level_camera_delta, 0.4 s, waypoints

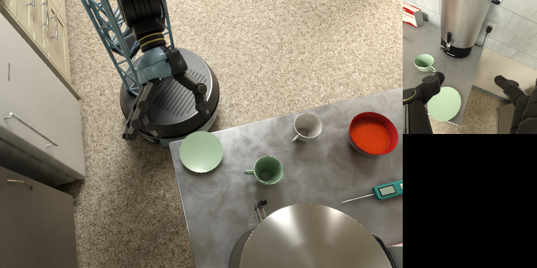R -72 626 294, 31 50 -81, -85 -24 -47, 101, tips 0 -63 176, 30 125 157, 0 61 178, -30 125 157. Camera 1749, -3 92 38, 100 4 0

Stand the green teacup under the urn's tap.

R623541489506548488501t500500500i500500500m500500500r500500500
